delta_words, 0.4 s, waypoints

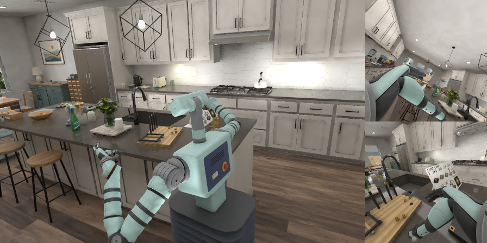R 68 545 1888, -76 64 11, 14 0 99, 74, tips 13 -4 104, 20 82 105, 5 83 105. L -417 479 1110, 7 6 100, 90 42 -9, 81, tips 13 10 103, 18 -89 104, 3 -89 105. Base. Camera 786, -2 31 95, 100 6 0

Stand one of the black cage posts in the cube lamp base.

R right 0 open 1t500500500m500500500 L right 0 B618526483
